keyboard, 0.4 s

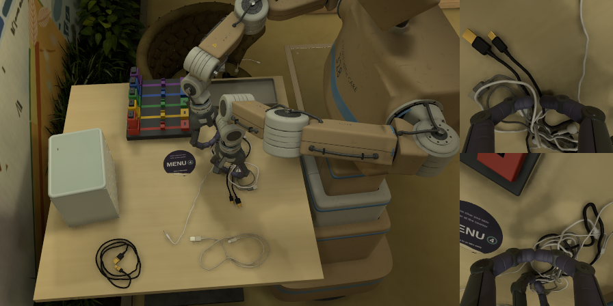R -48 1098 793, 15 96 -22, 83 0 56, 0, tips 0 -9 130, 0 4 130. L 14 1121 703, 1 100 0, -90 1 44, 8, tips 0 12 130, 0 -12 130. Base. Camera 1124, 1 82 57, 100 -1 0

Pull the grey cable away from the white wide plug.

R> a2 f9 s1 L> r1 x8 thumb 0 -5 0 index 0 6 0
